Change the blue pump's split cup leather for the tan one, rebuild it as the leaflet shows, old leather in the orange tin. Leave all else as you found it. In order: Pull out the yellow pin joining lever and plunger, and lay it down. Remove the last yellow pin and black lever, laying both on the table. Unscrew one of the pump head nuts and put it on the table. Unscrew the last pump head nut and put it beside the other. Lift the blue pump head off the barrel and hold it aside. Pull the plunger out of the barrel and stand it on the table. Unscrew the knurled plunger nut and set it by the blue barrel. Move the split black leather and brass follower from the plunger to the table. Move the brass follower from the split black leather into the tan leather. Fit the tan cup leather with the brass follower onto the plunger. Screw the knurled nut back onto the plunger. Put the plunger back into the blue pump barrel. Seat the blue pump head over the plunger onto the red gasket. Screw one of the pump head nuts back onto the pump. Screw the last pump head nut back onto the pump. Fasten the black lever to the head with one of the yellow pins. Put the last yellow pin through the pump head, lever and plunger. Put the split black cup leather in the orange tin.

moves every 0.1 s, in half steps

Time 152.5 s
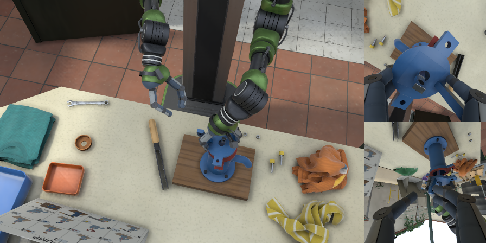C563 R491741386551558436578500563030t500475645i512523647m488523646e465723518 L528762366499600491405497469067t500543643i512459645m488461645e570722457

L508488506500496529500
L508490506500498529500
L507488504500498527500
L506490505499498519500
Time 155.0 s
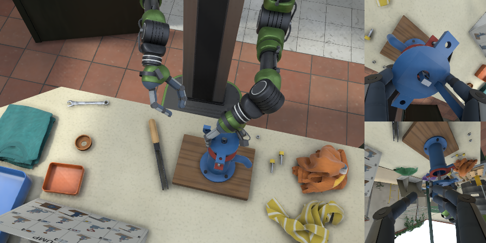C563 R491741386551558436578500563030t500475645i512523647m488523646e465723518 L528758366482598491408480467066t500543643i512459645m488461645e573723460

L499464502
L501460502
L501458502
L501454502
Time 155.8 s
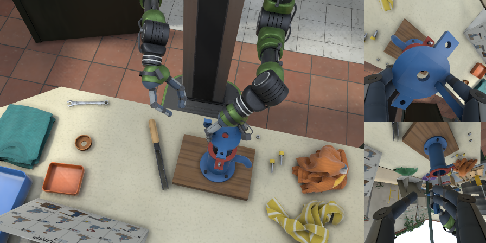C563 R491741386551558436578500563030t500475645i512523647m488523646e465723518 L528748366482598491408480467066t500543643i512459645m488461645e572723458

hold
hold
L499496502
hold
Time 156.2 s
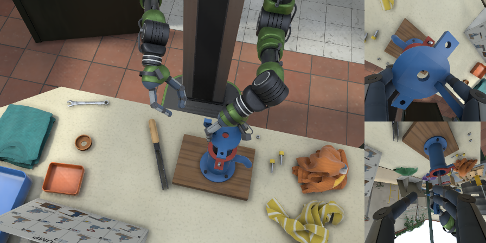C563 R491741386551558436578500563030t500475645i512523647m488523646e465723518 L528748366482598492408480467066t500543643i512459645m488461645e572722458

hold
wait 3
L525494499
L549492496
L579492492
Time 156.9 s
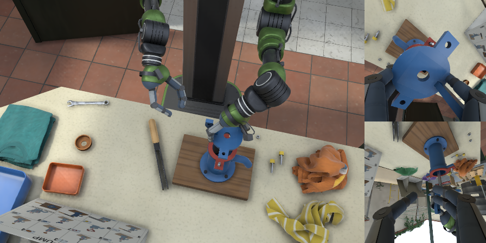C563 R491741386551558436578500563030t500475645i512523647m488523646e465723518 L531748366482598492408480467066t500543643i512459645m488461645e573722457

R503500503 L597492489
R511504503498506501500 L607492488
R524510503496514499500 L611494487
R544516502491526496500 L609496487
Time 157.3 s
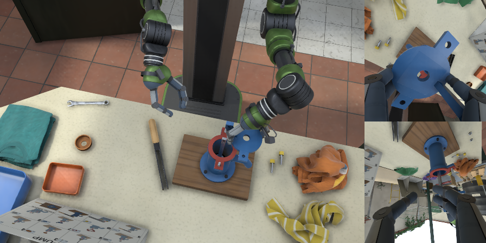C563 R492742386550557435580500561030t500475645i512523647m488523646e464723518 L546748364481598492408480467066t500543643i512459645m488461645e576722457

R563522501486536496500 L606500486
R575524499482542497500 L602508487
R579524500480546495500 L599516488
R581524499478548496500 L594528487
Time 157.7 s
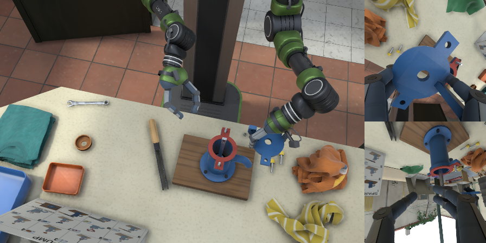C563 R502747386536552422590502543030t500475645i512523647m488523646e460723514 L562749361481598492408480467067t500543643i512459645m488461645e579722454

R580522498478548496500 L588538489
R582522497478548496500 L583550491
R583524499480546495500 L576558490
R583526499480546495500 L572568491
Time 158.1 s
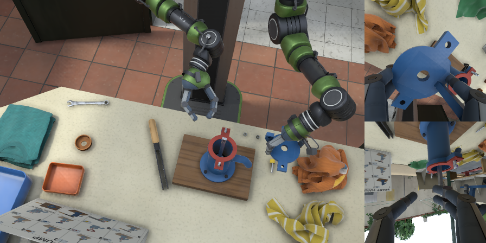C563 R515750385514541410598504518030t500475645i512523647m488523646e465725501 L576757359481598492408480467067t500543643i512459645m488461645e583721452

R581526499480546495500 L569576493
R581526499482546495500 L565582494
R579526498482546497500 L562582492
R566522491484542496500 L554574493
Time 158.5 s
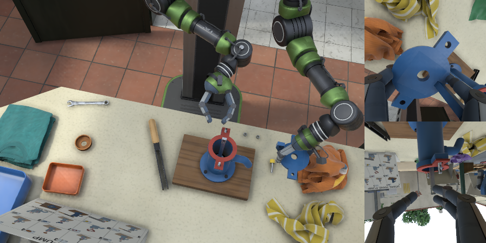C563 R527755384492531405600502492030t500475645i512523647m488523646e481723488 L587770357481598492408480467066t500543643i512459645m488461645e586720450

R549520484487534498500 L544560495
R528516473493522498500 L529538498
R509514466
R497512459
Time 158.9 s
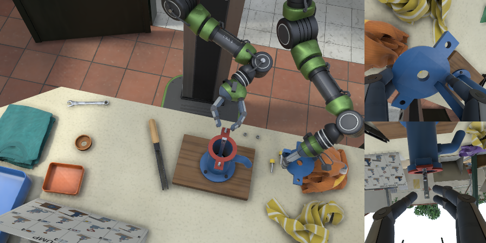C563 R534758380478526406597500477030t500475645i512523647m488523646e495718478 L593779356481598492408480467067t500543643i512459645m488461645e588719447

R491512461
R492508471
hold
hold
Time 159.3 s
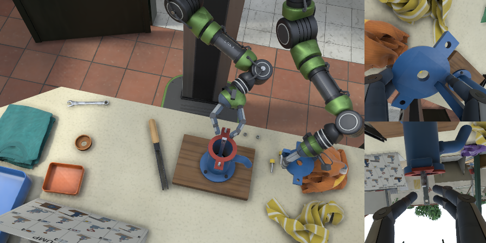C563 R532760375478526406597500477030t500475645i512523647m488523646e498717474 L593779356482598492408480467067t500543643i512459645m488461645e588719447

hold
R497498503
hold
hold
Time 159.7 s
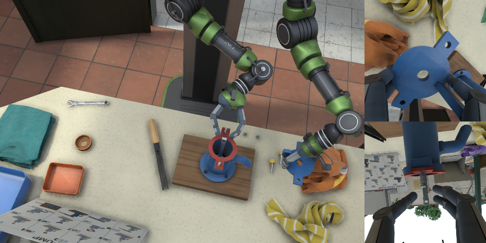C563 R533760374478526406597500477030t500475645i512523647m488523646e498717474 L593779356482598492408480467067t500543643i512459645m488461645e588719447

hold
R497498503 L497492503
hold
R497496503
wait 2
R497498503
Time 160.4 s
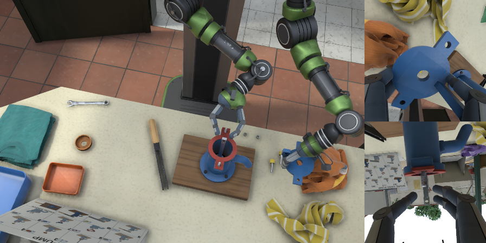C563 R532759374478526406597500477030t500475645i512523647m488523646e498717474 L593779356482598492408480467067t500543643i512459645m488461645e588719447

hold
hold
hold
Lt500471493m500516499
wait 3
R496502485498504501500
R493506469498510501500
R491508461
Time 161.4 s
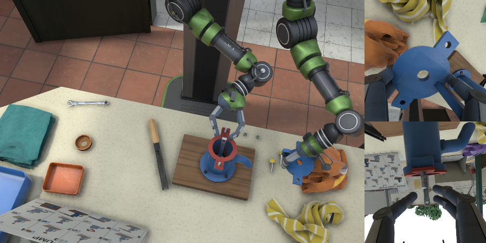C563 R532760372476526406597500475030t500475645i512523647m488523646e499716472 L592779356482598492408480467067t500543643i512459645m488461645e588719447

R491508463500508500500
R491504478
hold
hold
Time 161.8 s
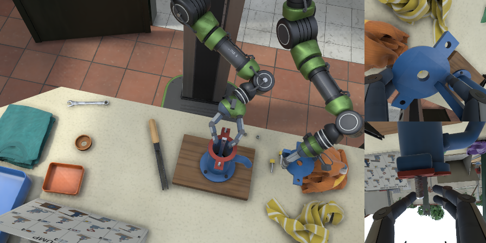C563 R531761367473526407596501472030t500475645i512523647m488523646e503713467 L593779356482598492408480467067t500543643i512459645m488461645e588719447

R497498503t500504500i500496500m500496500
Rt500505500i500495500
Rt500505500i500495500m500495500
Rt500505500i500495500m500495500
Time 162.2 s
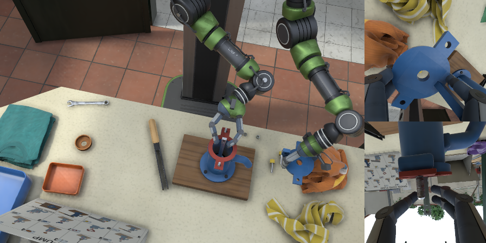C563 R531761367473526407596500472022t500480645i512519647m488519646e503712467 L592779356482598492408480467067t500543643i512459645m488461645e588719447

Rt500505500i500495500m500495500
Rt500505500i500495500m500495500
Rt500505500i500495500m500495500
Rt500505500i500495500m500495500
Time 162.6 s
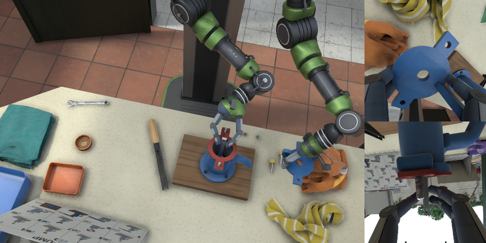C563 R531761367473526407596500472011t500486645i512514647m488514647e503712467 L593779356482598492408480467067t500543643i512459645m488461645e588719447

Rt500505500i500499500m500498500
Rt500505498i500496498m500496498
Rt500514492i500487494m500488494
Rt500523486i500480490m500480490
R499496502t500524486i500479490m500479490
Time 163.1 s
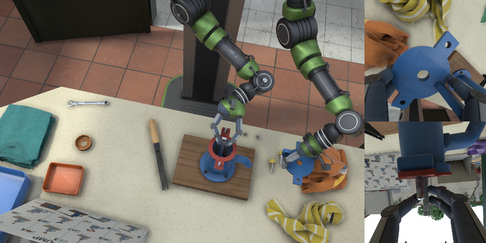C563 R531761367473526407596500472006t500489644i512512646m488512646e503712467 L593779356482598492408480467067t500543643i512459645m488461645e588719447

R499488504m500480491
R499476504
R499454504
R499430502i500479490
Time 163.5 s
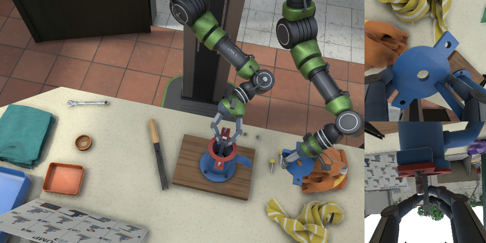C563 R531759367473526407596501472006t500489644i512512646m488512646e502713468 L593779356482598492408480467067t500543643i512459645m488461645e588719447

R497406505
R497386505
R498374507
R497370505
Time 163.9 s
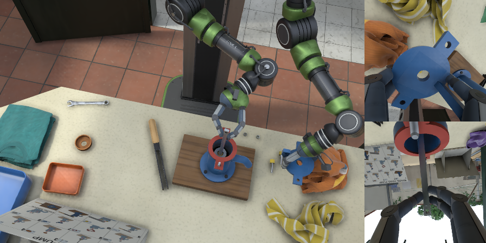C563 R531744367473526407596500472006t500489644i512512646m488512646e498716471 L593779356482598492408480467067t500543643i512459645m488461645e588719447

R497370505
R497374505
R497388505
R497408505
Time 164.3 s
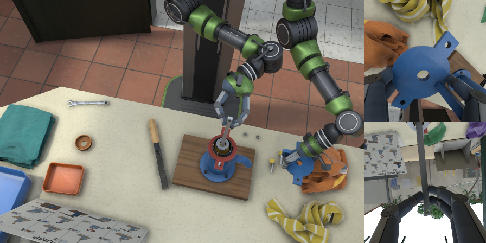C563 R531725367473527407596500472006t500489644i512512646m488512646e498716472 L593779356482598492408480467067t500543643i512459645m488461645e588719447

R497440505
hold
R497484505
hold
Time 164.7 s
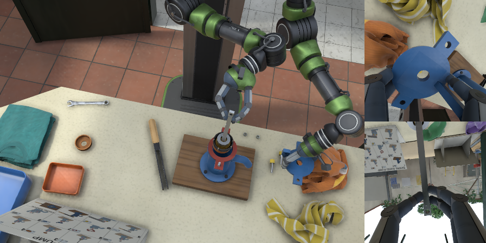C563 R531718367473526407596500472006t500489644i512512646m488512646e498716471 L593779356482598492408480467067t500543643i512459645m488461645e588719447

hold
hold
hold
Rt500522488m500479490
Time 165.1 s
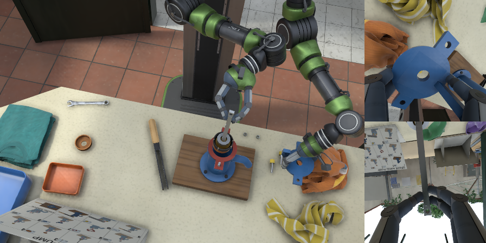C563 R531718367473526407596500472006t500489644i512512646m488512646e498716471 L593779356482598492408480467067t500543643i512459645m488461645e588719447

hold
hold
hold
R476494509
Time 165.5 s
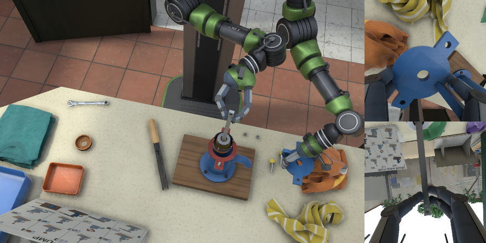C563 R531718367473526407596500472006t500489644i512512646m488512646e498716471 L593779356482598492408480467067t500543643i512459645m488461645e588719447

R446494516
R407496525
R376496532
R357500537
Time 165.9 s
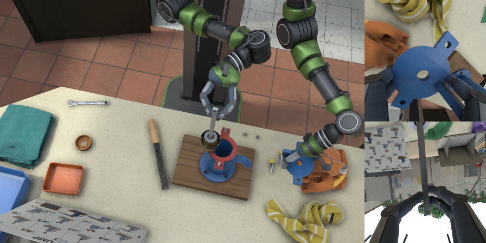C563 R517718370473526407596500472006t500489644i512512646m488512646e490720476 L593779356482598492408480467067t500543643i512459645m488461645e588719447

R349502540498500501500
R349510540498496501500
R351520539498490501500
R353534538498480501500 Lm500516498
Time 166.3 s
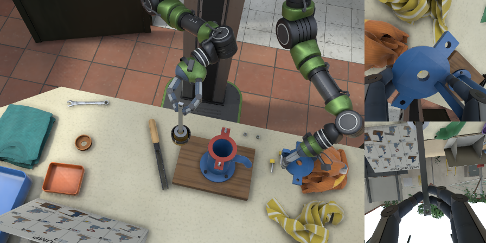C563 R494721375476526407597500475006t500489644i512512646m488512646e475724489 L592779356482598492408480467067t500543643i512459645m488461645e588719447

R355546538498472501500
R357556537498466501500
R359562539498464501500
R361568538500464500500
